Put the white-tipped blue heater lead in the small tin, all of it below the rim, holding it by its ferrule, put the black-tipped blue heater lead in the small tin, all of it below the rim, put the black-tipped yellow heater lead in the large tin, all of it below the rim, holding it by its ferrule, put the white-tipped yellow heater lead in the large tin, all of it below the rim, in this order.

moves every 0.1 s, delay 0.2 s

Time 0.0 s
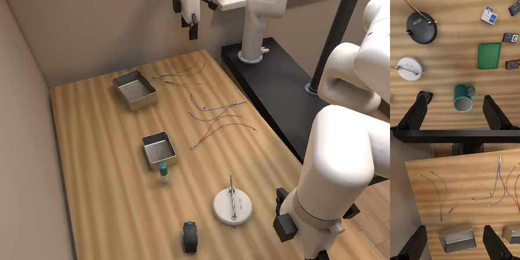C548 R494643505500600500531500405089e566572584 L548646305500600500531500405089e606574394

hold
L498501504500501500500
L496503511500503500494
L491506524500507500500
L486509537500510500494
L481513550500513500500
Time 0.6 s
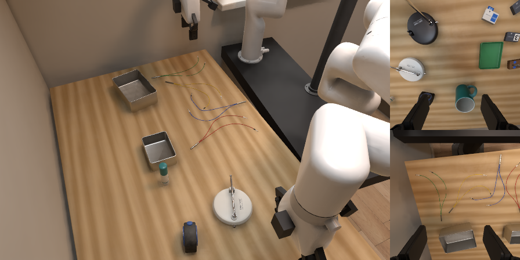C548 R494643505500600500531500405089e566572584 L547647307500600500529500404083e607574395

L478515559500516500494
L477516564500517500500
L476516566500518500494
L476517566500518500500
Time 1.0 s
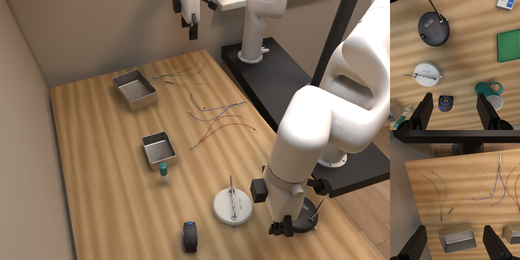C548 R494643505500600500531500405089e566572583 L540652327500600500510500401072e612572402

L476517567500518500494
L475517567500518500500
L476517566500518500493
L475516566501518500500
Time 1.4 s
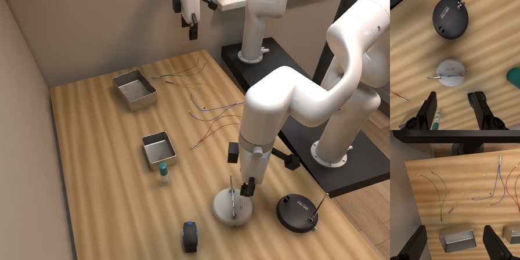C548 R494643505500600500531500405089e566572583 L531659353500600500487500401061e617571409

L476517566501517500494
L475516566500517500500
L476518566500518501494
L476516565500518501500
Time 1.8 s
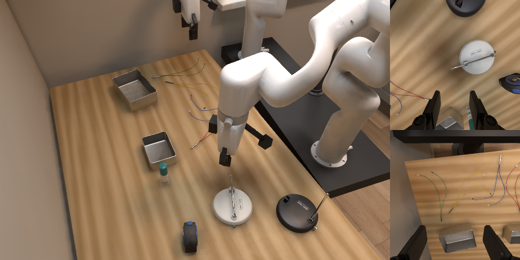C548 R494643505500600500531500405089e566572583 L521665379501600500463500407049e618571411

L477517566500518501494
L475516566500518501500
L476517567500518500494
L475517566501517500500
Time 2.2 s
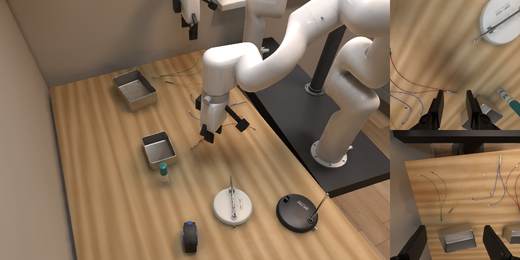C548 R494643505500600500531500405089e566572584 L512672404500600499442500419038e612571412

L476517566501517500494
L476516565500518501500
L475516566500518501495
L477515562500517501500
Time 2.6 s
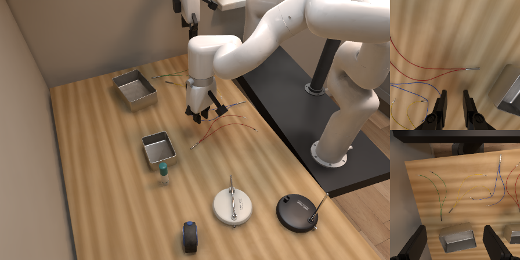C548 R494643505500600500531500405089e566572584 L503678430501600500425501434027e600574412

L480514554500514500500
L485511542500511500500
L489507531500508501500
L494505515500505501500
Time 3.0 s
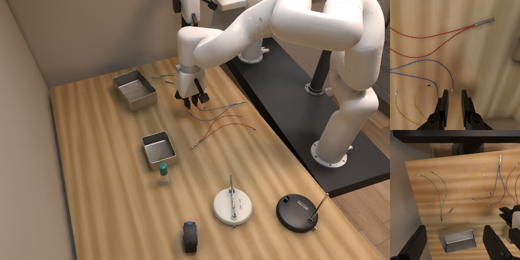C548 R494643505500600500531500405089e566572584 L494684453501600500412500452023e586579415

L497501506
hold
hold
hold
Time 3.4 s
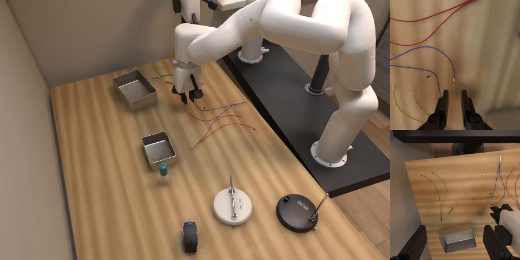C548 R494643505500600500531500405089e566572584 L492686459500600499409500458023e581583417

hold
hold
hold
L500500499
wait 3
L500505500500501500500
L501512499500502500500
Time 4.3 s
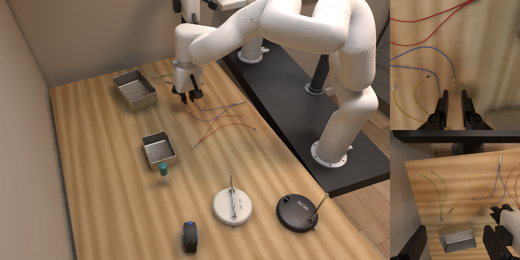C548 R494643505500600500531500405089e566572584 L492686459500600500409500458023e581582417

L502522498500503500500
L502527498500504500500
L502526499
L502522499500502500500
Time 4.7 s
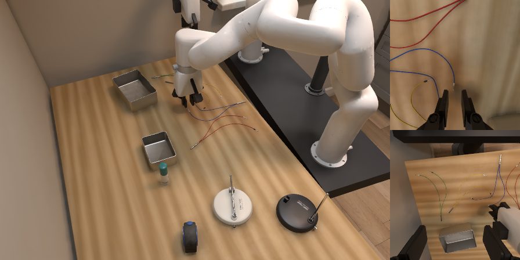C548 R494643505500600500531500405089e566572584 L492691458500600500408500460023e579583417

L500512500
L500508500500501500500
L501506500
L500505500
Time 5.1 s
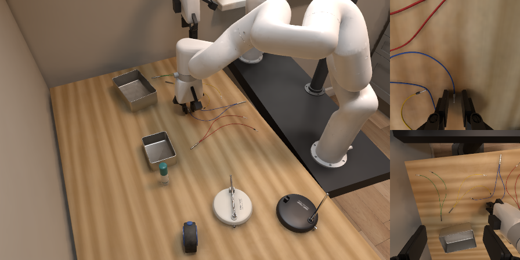C548 R494643505500600500531500405089e566572584 L493698458500600500407500463023e576586417

hold
hold
L500503500500500500477
L500502500
hold
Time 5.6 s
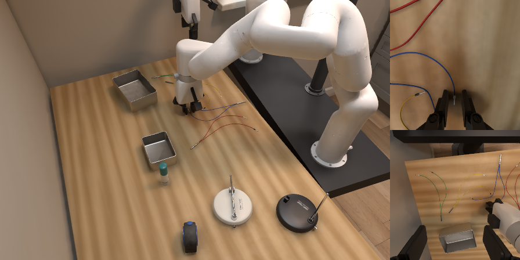C548 R494643505500600500531500405089e566572584 L493699458500600500407500463023e576586417

hold
L500501499
hold
hold
L502494500
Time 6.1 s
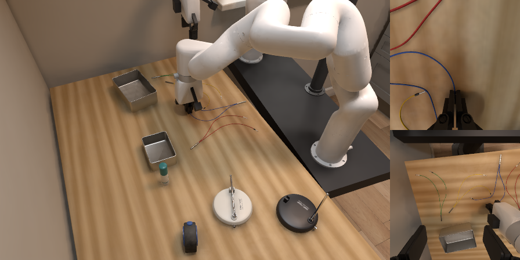C548 R494643505500600500531500405089e566572584 L493699458500600500407500463003e576586417

L504486501
L509470504500501500500
L517459507500503500500
L531454511500503500500
L543454514500503500500
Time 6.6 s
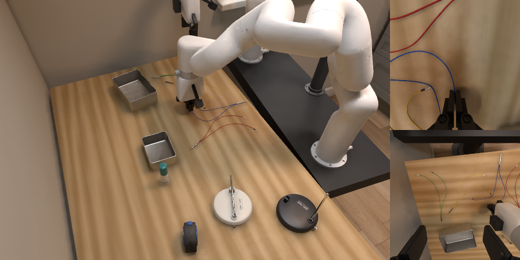C548 R494643505500600500531500405089e566572584 L494694459500600500407500464003e579584417

L552457518500503499500
L555458519500503499500
L556460520500503499500
L557460520500503499500
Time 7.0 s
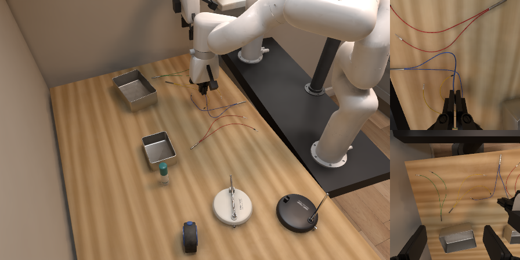C548 R494643505500600500531500405089e566572583 L509676464499600500405499467003e597575418

L557460519498503496500
L555461519496503494500
L550463518495503492500
L544468517494503493500
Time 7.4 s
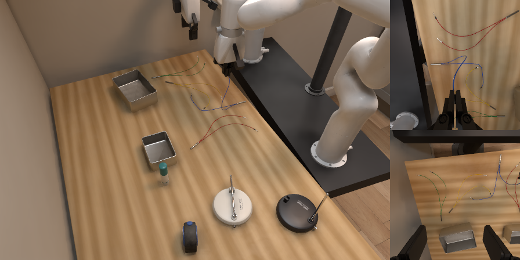C548 R494643505500600500531500405089e566572583 L531661471500600500404499471003e620571418

L531477511494502493500
L520485508495501494500
L509492504
hold
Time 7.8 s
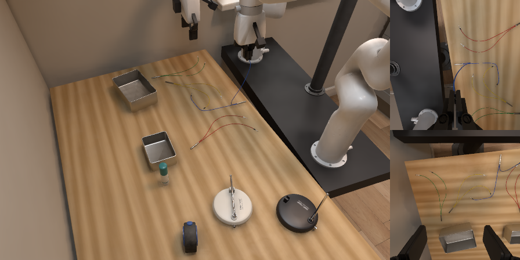C548 R494643505500600500531500405089e566572583 L548648477507599492403505474003e628571418

hold
hold
hold
hold
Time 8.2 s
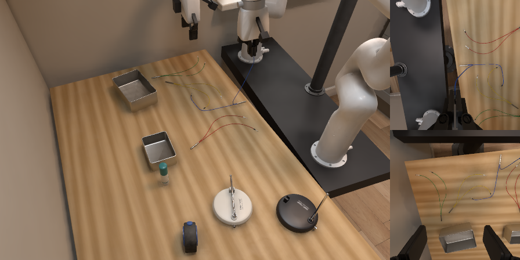C548 R494643505500600500531500405089e566572584 L550647478511599490404508474003e627571418

hold
L499500501
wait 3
L500490500
L500479500500499500500
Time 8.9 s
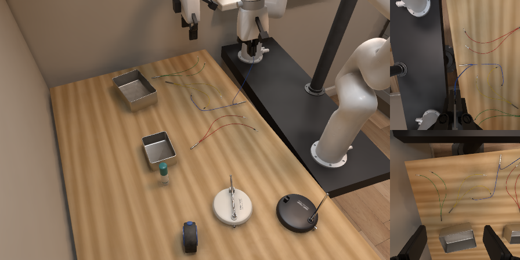C548 R494643505500600500531500405089e566572584 L550646478511599490404508474003e626571418

L499467500500498501500
L499464499499497500500
L498461498499495500500
L498461497499494500500
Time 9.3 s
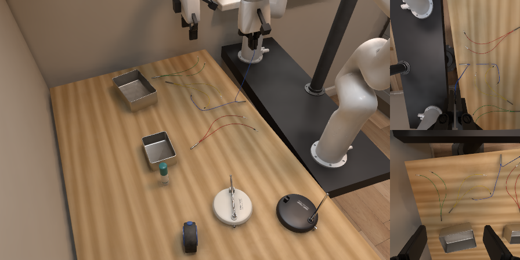C548 R494643505500600500531500405089e566572584 L550638478510599490404507473003e627571418

L496459493499493499500
L494457489499493499500
L491458482498491498500
L489462477498490497500
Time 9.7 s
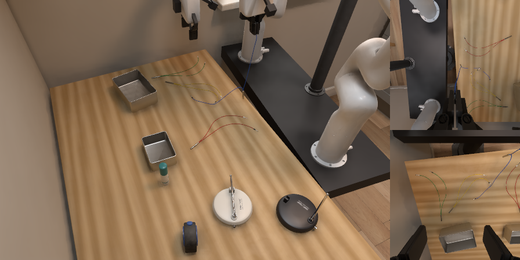C548 R494643505500600500531500405089e566572584 L549622476510599490406506465003e626571418

L484473470498490497500
L480483463499490498500
L475493455500489499500
L470497449501488500500
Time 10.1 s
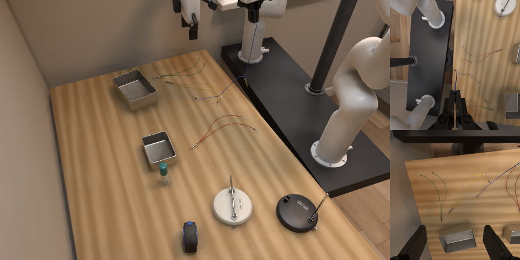C548 R494643505500600500531500405089e566572584 L544609467514599490412508453003e621571418

L463499442503488503500
L458499440504488506500
L453498439504488511500
L449498441503488512500
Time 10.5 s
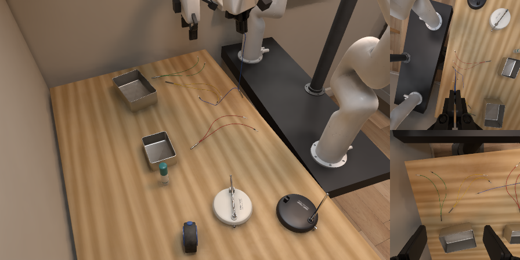C548 R494643505500600500531500405089e566572584 L532608447514599495420508441003e618571417

L443499443502488510500
L439499447501489506500
L437500453500489504500
L439500459500489504500
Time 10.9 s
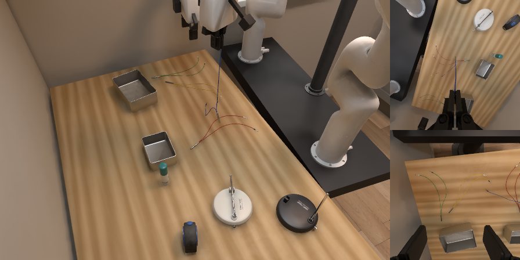C548 R494643505500600500531500405089e566572584 L511607424501600500430501428003e614571414

L442499466500489506500
L446501472500490507500
L452502478500491509500
L459506483500492510500
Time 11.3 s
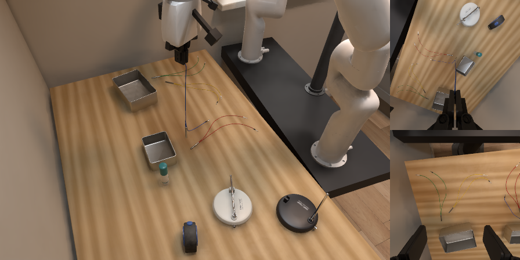C548 R494643505500600500531500405089e566572584 L488607408496600500442498419003e593576409

L467519487500493507500
L473532491500493503500
L479543494500494501500
L484544496500495502500
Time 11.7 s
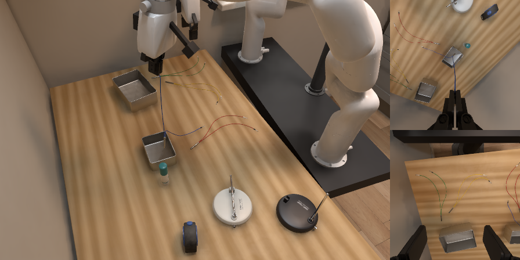C548 R494643505500600500531500405089e566572584 L473611402486599499451493413003e583581407

L486537500500497505500
L483532503500498507500
L476528508500499508500
L469523511500500510500
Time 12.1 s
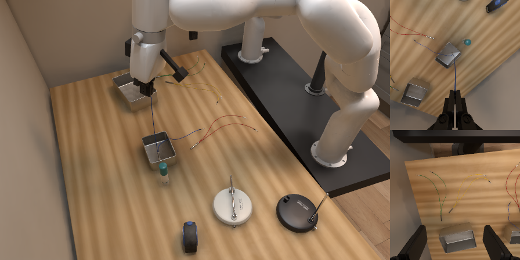C548 R494643505500600500531500405089e566572584 L466627400484599499457492410003e581582406

L460522515500500511500
L454523516500501511500
L449521517500501511500
L449520517501501511500
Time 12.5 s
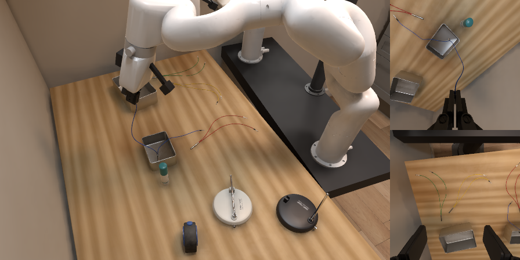C548 R494643505500600500531500405089e566572584 L453636404472596499459486410003e578584406

L450517516501500512500e473526500
L454517515501500512500
L461515513501500512500
L467513510501500511500
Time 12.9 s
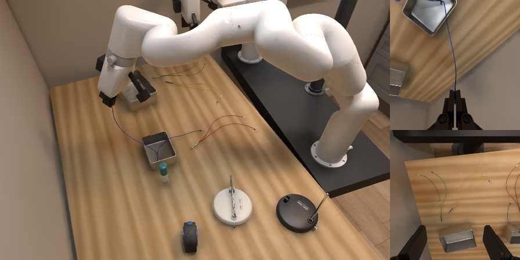C548 R494643505500600500531500405089e566572584 L434644410459591500461482410003e566594407

L478512505500500508500
L489511501
L503509497499500498500
L514508493499500493500
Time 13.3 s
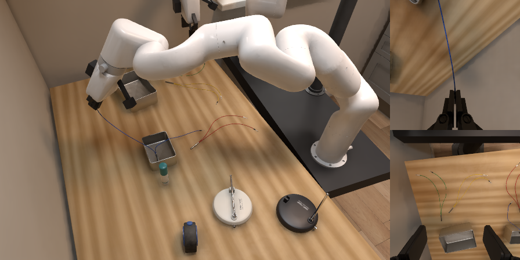C548 R494643505500600500531500405089e566572584 L422650413449586500463478410003e560602408

L527508487499500490500
L536508484500500490500
L546508481500500489500
L553508479499500489500
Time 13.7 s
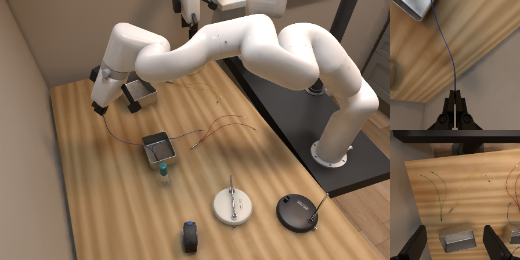C548 R494643505500600500531500405089e566572584 L429653409456590499461480410003e561601407

L558509477499500489500
L561510475499500489500
L564513474500500488500
L564515474500500488500
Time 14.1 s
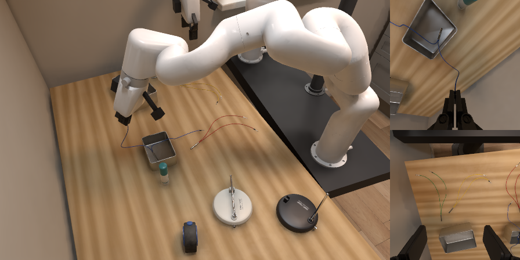C548 R494643505500600500531500405089e566572583 L449656401468595498459484410003e573589405

L563518475500500488500
L559521477500500488500
L553522480501500489500
L546521484502500490500
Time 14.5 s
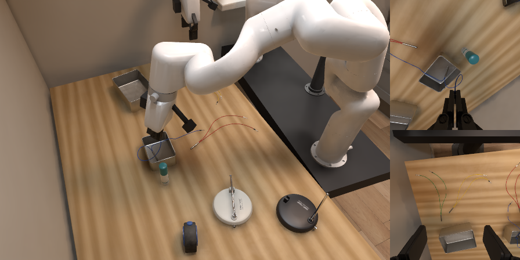C548 R494643505500600500531500405089e566572583 L473662391482598497457490410003e586580404

L538520488502500491500
L527518493501500492500
L514515501501500494500
L501511508500500496500
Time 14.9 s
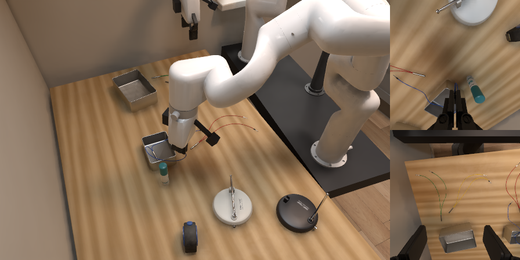C548 R494643505500600500531500405089e566572583 L490670385495600499456497410003e593576404

L486508515500500498500
L473506523500500499500
L461506529
L455505531e464521497
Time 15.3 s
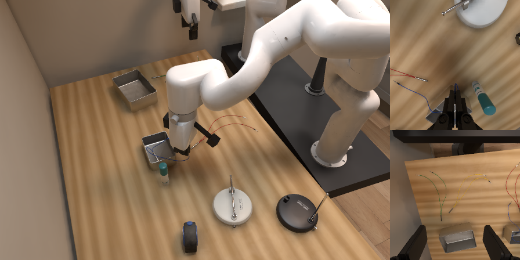C548 R494643505500600500531500405089e566572584 L489675389500600500456500410003e591578404

L449504533
L449504533
L452504531
L457503528
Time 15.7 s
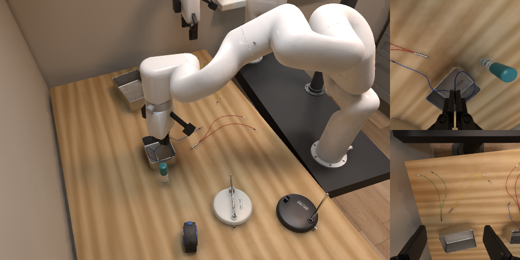C548 R494643505500600500531500405089e566572584 L472676401500600500457500410003e577585403

L467502520
L477501514
L488500506
hold
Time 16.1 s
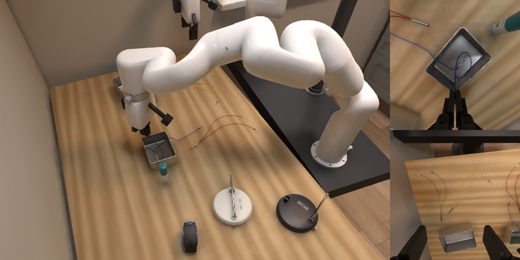C548 R494643505500600500531500405089e566572584 L457678411501600500457500410003e563598406

hold
hold
L500500500
hold
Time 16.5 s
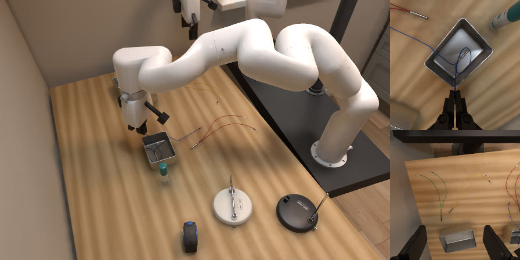C548 R494643505500600500531500405089e566572584 L455678412500600500457500410003e561601407

hold
hold
hold
hold
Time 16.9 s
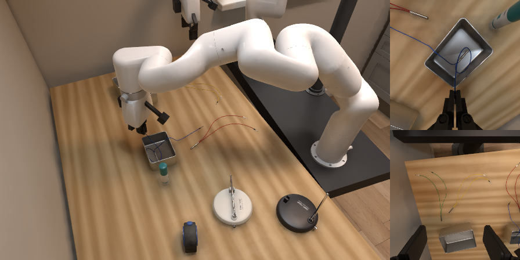C548 R494643505500600500531500405089e566572584 L455678412500600500457500410003e561601407

L507503494
L515506489
L523509482
L526513481
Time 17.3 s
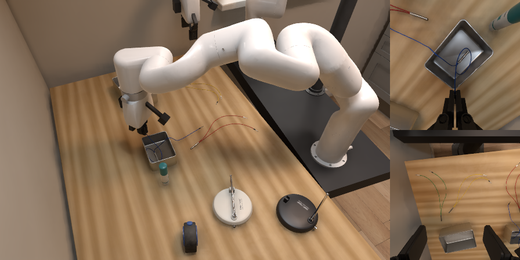C548 R494643505500600500531500405089e566572583 L456678411500600500456500410003e561601407

L526519482
L523524484
L517526488
L512526492
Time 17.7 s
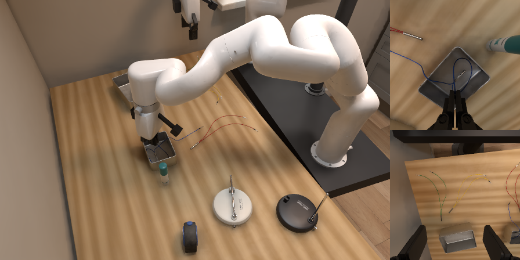C548 R494643505500600500531500405089e566572584 L466684404500600500457500410003e568593404

L505521496
L502515499
L500508499
hold
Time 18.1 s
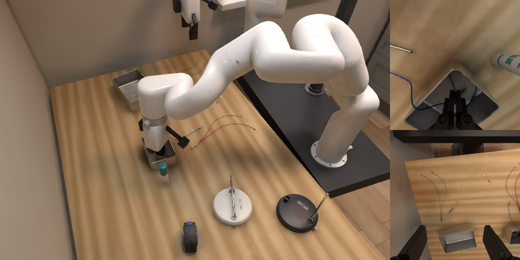C548 R494643505500600500531500405089e566572584 L470693401500600500457500410003e569592403

hold
hold
L500500501500500500510
hold
